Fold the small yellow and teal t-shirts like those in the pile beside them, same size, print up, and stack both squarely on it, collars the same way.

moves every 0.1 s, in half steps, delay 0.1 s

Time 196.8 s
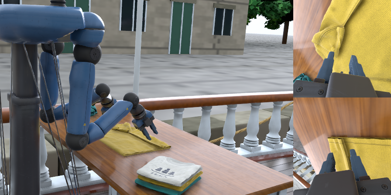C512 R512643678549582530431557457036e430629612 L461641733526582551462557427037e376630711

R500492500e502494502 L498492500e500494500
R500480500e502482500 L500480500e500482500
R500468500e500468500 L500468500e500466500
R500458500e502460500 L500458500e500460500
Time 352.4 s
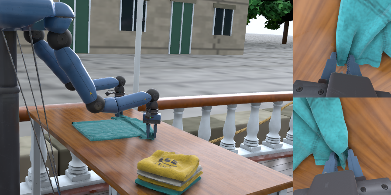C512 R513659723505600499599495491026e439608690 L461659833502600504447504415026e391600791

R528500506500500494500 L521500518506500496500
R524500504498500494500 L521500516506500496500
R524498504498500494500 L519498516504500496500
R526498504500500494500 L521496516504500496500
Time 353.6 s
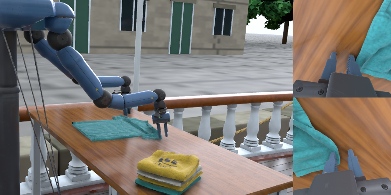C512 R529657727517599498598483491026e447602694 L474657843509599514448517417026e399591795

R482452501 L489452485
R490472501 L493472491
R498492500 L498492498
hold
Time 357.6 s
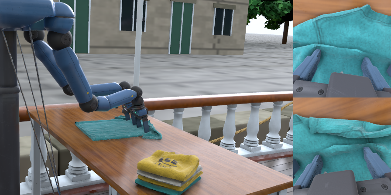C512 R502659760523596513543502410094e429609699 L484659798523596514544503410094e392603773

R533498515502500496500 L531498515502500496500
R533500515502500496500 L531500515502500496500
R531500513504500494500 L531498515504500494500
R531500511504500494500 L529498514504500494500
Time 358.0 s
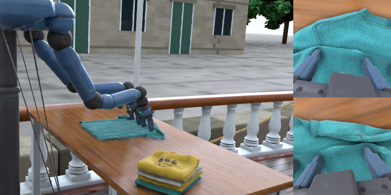C512 R510659763526595515544502410094e434606702 L491659801526595516544503410094e398599775

R529498510502500494500 L529500514502500494500
R531498513502500494500 L529498516502500494500
R531500513504500494500 L527500516504500496500
R529500510504500494500 L527500516504500496500
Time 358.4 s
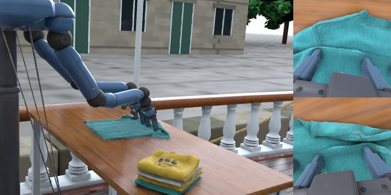C512 R517659766530594517544503410094e438603704 L498659804530594518544503410094e403595776

R529498510 L527498514502500494500
R531500511502500496500 L527500514502500494500
R531500511504500494500 L529500514504500494500
R529500510504500494500 L529498514504500494500
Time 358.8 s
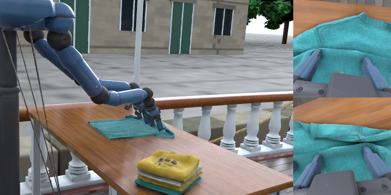C512 R523659768533592519544503410094e442599707 L504659808533592520544503410094e408589778

R529500510502500494500 L529500514504500494500
R531500511502500494500 L529500516502500494500
R522490504 L515490513
R503474492 L493476509500500502500
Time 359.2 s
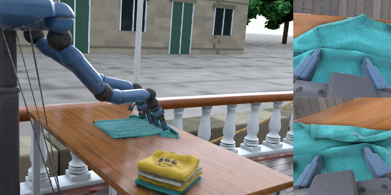C512 R530659771537590521544503410094e446595709 L510658811537590522544504410094e415580780

R489464483500500502500 L478466504
R486458479498500504500 L472456504500500502500
R488458479498500504500 L470458504498500504500
R493474487 L482476503
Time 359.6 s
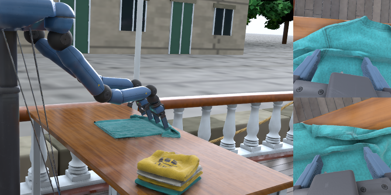C512 R529652768536591521544504410094e445598707 L507652813536591522544504410094e409587780

hold
hold
hold
hold
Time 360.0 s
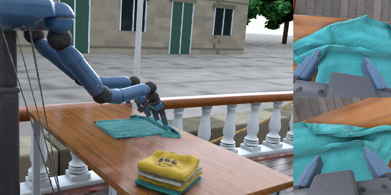C512 R528649766535591521544504410094e444599706 L505649813535591521544504410094e407589780

R498498498
L498496498
R500498500
hold
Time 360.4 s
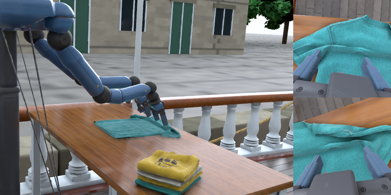C512 R528648766535591521544504410094e444599706 L505648813535591521544504410094e407589780

hold
hold
R494500498 L498498498
R469502484500510506500 L491500489500510506500
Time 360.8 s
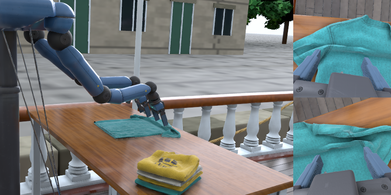C512 R528648766535591521544504410094e444599706 L505648813535591521544504410094e407590780

R440504469497520512500 L483504481499522512500
R429504464497524514500 L480506478499526514500
R427504464499526514500 L480506478497524514500
R427506464499526514500 L480504476497524514500
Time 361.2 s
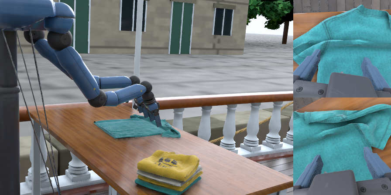C512 R518649761531594515532505405094e438604702 L502649809531594516532506405094e406590780

R427506464497526514500 L480504478499524514500
R429506464497524516500 L480506478499526514500
R429506464497524516500 L480506478497526514500
R427506464497526514500 L480504476497524514500
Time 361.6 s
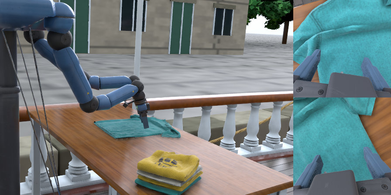C512 R502650753523597509513506401094e429610697 L497650805523597510512507401094e406590779

R427504464497526514500 L480504476497524514500
R427504464499524516500 L480504478499524514500
R426506466499524516500 L480504478499526514500
R426506466497524514500 L480504478497526514500
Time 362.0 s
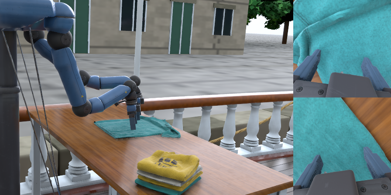C512 R486651745514599504493505400094e420614691 L493652800514599504493505400094e407590778

R426504466497524514500 L479504480497524514500
R426504466497526514500 L479504480499524514500
R432508469497524514500 L481506480499522514500
R459526481499514510500 L487524487499514508500
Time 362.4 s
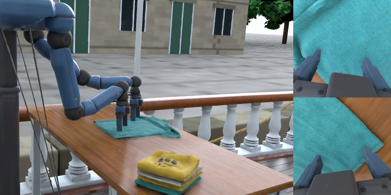C512 R470652737504600500473501404094e412617684 L488653795504600501473502404094e408589777

R487542493 L494540496
R500530500 L498532500
hold
R500500500
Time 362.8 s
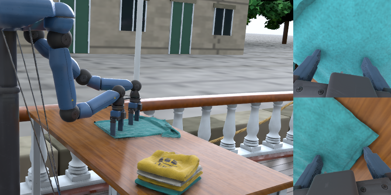C512 R464659735500600500467500406094e408618681 L487659793500600501467501406094e409588777

hold
hold
L500500500
hold
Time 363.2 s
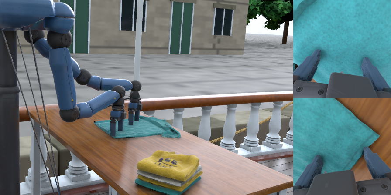C512 R464659735500600500467500406094e408618681 L487659793501600501467501406094e409588777

R500502500 L500504500
R500502500 L500506500
R500502500 L500506500
L500504500
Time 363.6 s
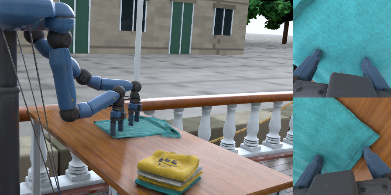C512 R464659735500600500467500405094e408618681 L487660793500600501467501405094e409588777

L500504500
R500502500 L500506500
hold
R500502500
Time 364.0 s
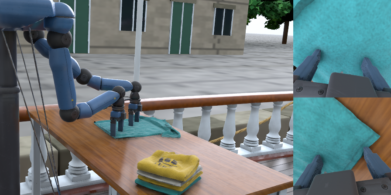C512 R464660735500600500467500405094e408618681 L487660793501600500467500406094e410587777

hold
R500502500
L500506500500500500500
hold
hold
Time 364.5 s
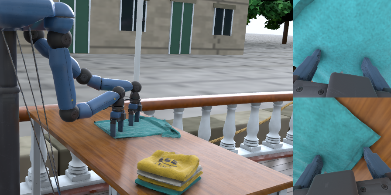C512 R464660735500600500467500405094e408618681 L487660793500600500467500406094e410587777

hold
R502502500
R500502496500496500500 L490506499500496500500
R499502488500490500500 L474506496500490500500
R497502482500484500500 L460506493500484502500
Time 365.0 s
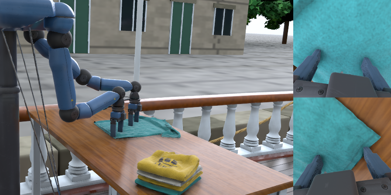C512 R464660734500600500469500405094e408619680 L486660793501600500469500405094e409588777

R496500480500482500500 L455506490502482502500
R498502480500482500500 L455506490502482502500
R499502482500482500500 L457506489500482502500
R501502484500482500500 L459508489500482500500
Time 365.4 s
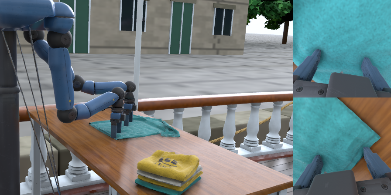C512 R464660730500600500483500402094e406619678 L477660791500600500482500402094e400597775

R503504484498482500500 L459508491500482500500
R503504484498482500500 L459508489500482502500
R503504486500482500500 L459508489500482502500
R503504486500482500500 L459506489500482502500
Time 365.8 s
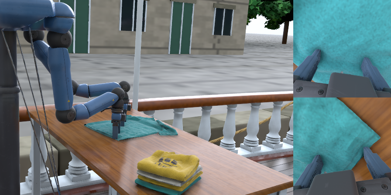C512 R464660727500600500496500400094e405619676 L469660789501600500496500400094e391604773

R505504486500482500500 L461506489500482502500
R507504489500482502500 L463508487500482502500
R507504491500482502500 L463508487500482502500
R509504493500482500500 L465506487500482502500
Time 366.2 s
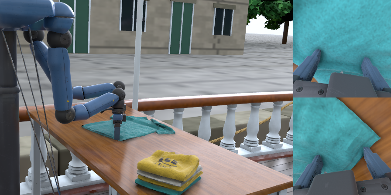C512 R465660724500600500510500401094e404619676 L461660787501600500510500400094e384609771

R509504493500482500500 L465506487500480502500
R511504493500482500500 L465506487500480502500
R510504495500482500500 L467506485500482502500
R510504497500482500500 L467506485500482502500
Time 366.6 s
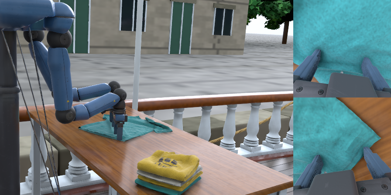C512 R467660722500600500524500403094e405619676 L454660784501600500524500403094e377612769

R510504497500482500500 L469506485500482502500
R512504499500482500500 L471506486500482502500
R512504501500482500500 L471506486500482502500
R514504501500482500500 L471504486500482502500
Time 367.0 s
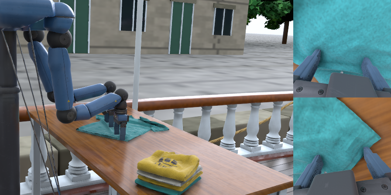C512 R469660722500600500537500407094e406619676 L448660781501600500537500407094e371615768

R514504501500482500500 L471504486500482502500
R514504503500482500500 L475506486500482502500
R514504505500482500500 L475506486500482502500
R516504505500482500500 L475504486500482502500
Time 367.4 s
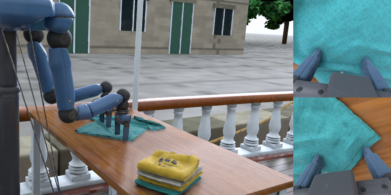C512 R472660722500600500549500413094e408619677 L443660778501600500549500413094e366616766

R515504507500482500500 L475506486500482502500
R515504509500482500500 L477506486500482502500
R515504511500482500500 L479506484500482502500
R515504511500482500500 L481506484500480500500
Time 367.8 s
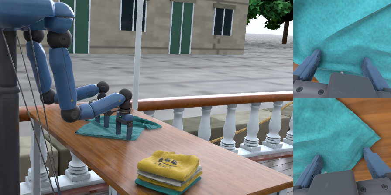C512 R475660724500600500561500421094e410618679 L438660775500600500560500420094e361617765

R517502513500482500500 L481506486500480500500
R517504513500482500500 L481506486500482502500
R517504515500482500500 L483506485500482502500
R517504517500482500500 L483506485500482502500
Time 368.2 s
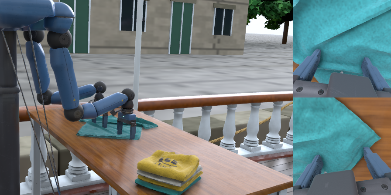C512 R478660726500600500571500430094e413618681 L435660772501600501571500430094e357618764

R517504517500482500500 L485506485500482502500
R515504517500482500500 L487506485498482502500
R517504519500482500500 L487504487498482502500
R517504519500482500500 L487504487500482502500
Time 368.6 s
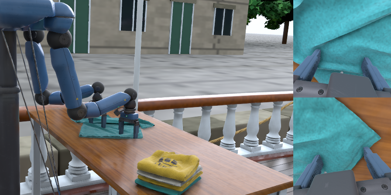C512 R481660730500600499580500440094e417617684 L432660769500600500580500440094e354619763

R516504521502482500500 L489506485500482500500
R516504521502482500500 L491506485500482500500
R516504523500482500500 L493504485500482502500
R516504523500482500500 L495504486500480502500
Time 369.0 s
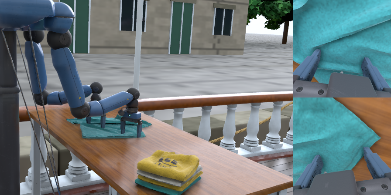C512 R484660734500600500587500452094e421615687 L430660766500600501587500451094e352619763

R516504525500482500500 L495504488498480500500
R516504527500480500500 L497504488498482500500
R516504525502480500500 L499504486500482502500
R518504526502482500500 L501504486500482502500
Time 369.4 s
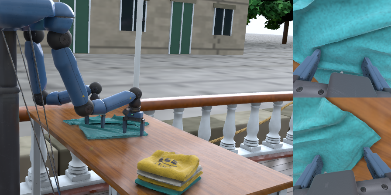C512 R487660739500600499594500465094e424613691 L430660763500600500593500464094e351619763

R518504528500482500500 L503504488500482500500
R514504523500486500500 L503506490500486500500
hold
hold
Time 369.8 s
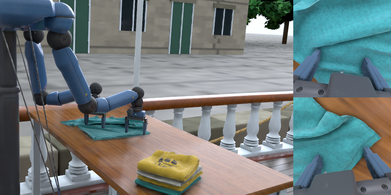C512 R490660744500600500597500475094e428611695 L430660761500600501597500475094e352619762

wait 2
L500504500
hold
L502496500500500498500
L504482500500500494500
L506468502501500490500
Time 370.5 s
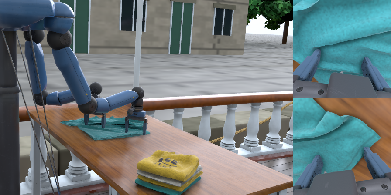C512 R491660744500600500597500475094e428611695 L430660761501600501597499475094e352619762

L504458502501502488500
L507460509501502488500
L522476530
L534494549500502502500
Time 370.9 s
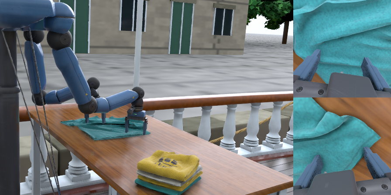C512 R491660744500600500597500475094e428611695 L431652762509600501596491474094e350619762

R502504502 L540502557
L539502559500502502500
L537500559502502502500
L539498559502502502500
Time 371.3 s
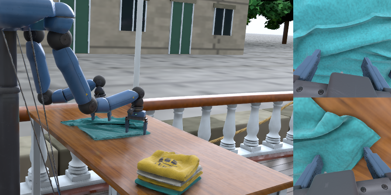C512 R491660744500600500597500475094e428611695 L439651774508600501596492473094e359618765

L539500559500502502500
L537502559500502504500
L537500559
L539500559502502502500
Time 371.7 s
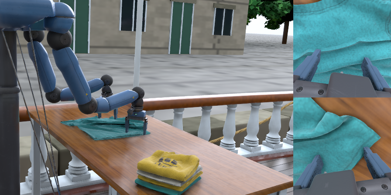C512 R491660744500600500597500475094e428611695 L447651787505600501596495471094e370615769

L540500557
L538500557500502502500
L537500559500502502500
L534504553500502502500
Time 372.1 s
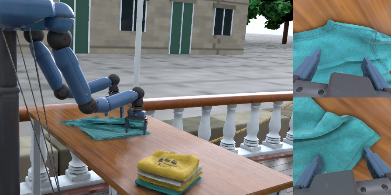C512 R491660744500600500597500475094e428611695 L456651800504600501595497470094e380610775

L520518530500500504500
L505532508
L500538500500500502500
L498536498498500504500
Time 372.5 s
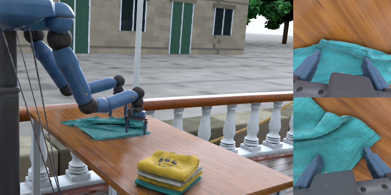C512 R491660744500600500597500475094e428611695 L461655807501600500595499469094e386606779

L498522498
L500506500
hold
hold
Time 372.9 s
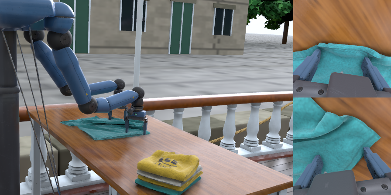C512 R491660744500600500597500475094e428611695 L460660807500600499595500469094e386606779

hold
hold
L502502500
L502504500
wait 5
L500504500
hold
hold
hold
hold
L502506500
hold
L500504500
hold
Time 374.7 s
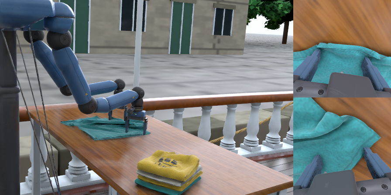C512 R491660744500600500597500475094e428611695 L461660807500600499595500469094e386606779

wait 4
L495504508500498500500
L489504515500494500500
L482504521500492500500
L482504523500490500500
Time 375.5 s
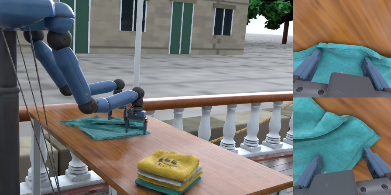C512 R491660744500600500597500476094e428611695 L460660809500600500596500471094e386606780

L482504523500490500500
L482504521500490500500
L480504521500490500500
L480506522500490500500
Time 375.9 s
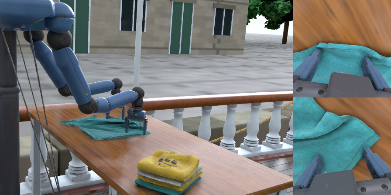C512 R491660744500600500597500475094e428611695 L456660813500600500598500478094e383607781

L480504522500490500500
L480504521500490500500
L480506521500490500500
L480506521500490500500
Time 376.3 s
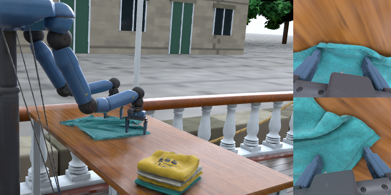C512 R491660744500600500597500475094e428611695 L452660818500600500599500485094e381608782

L478504520500490500500
L478504520500492500500
L478504518500492500500
L478504518500490502500
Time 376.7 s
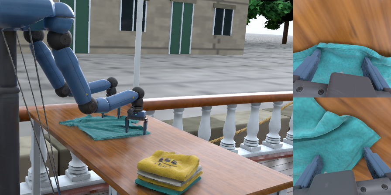C512 R491660744500600500597500476094e428611695 L448660822500600500600500492094e378609783

L478504518500490500500
L478504518500490500500
L476504518500490500500
L478504518500490500500
